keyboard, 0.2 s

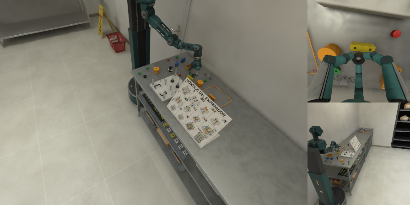R 410 940 1077, 0 100 0, -13 0 99, 28, tips 0 -23 152, 20 11 152, -19 11 152. Base. Camera 1005, 3 79 61, 100 -3 0

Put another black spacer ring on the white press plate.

> a34 r15 s26 e1 x15
